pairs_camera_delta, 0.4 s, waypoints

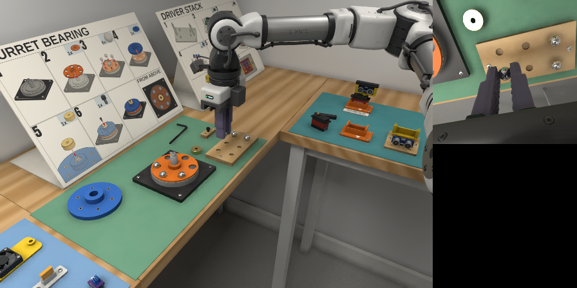R 17 -30 776, 0 84 54, 53 -46 71, 14. Base. Camera 453, 0 -85 -53

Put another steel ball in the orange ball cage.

position x=-90 y=+22 z=-34 rotation rx=+0.0 ry=-0.4 rz=+0.1 grip=-14 | base forward=+0 left=+0 turn_left=+0.0
